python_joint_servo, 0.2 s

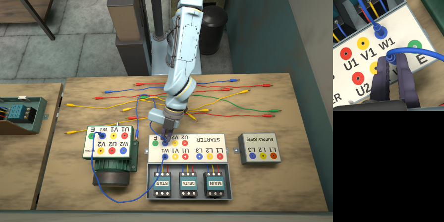R joints 74 15 -23 104 -19 24 20, -10 -561 104, -24 -63 -74, -94 35 0, 10. Torso joints 292. Base. Camera 13 -753 779, -3 40 -92, 100 -1 -4
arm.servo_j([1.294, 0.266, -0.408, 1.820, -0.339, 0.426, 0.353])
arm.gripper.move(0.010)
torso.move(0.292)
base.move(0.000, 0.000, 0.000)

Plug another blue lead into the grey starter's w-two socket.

arm.servo_j([1.281, 0.269, -0.420, 1.822, -0.351, 0.423, 0.368])
arm.gripper.move(0.000)
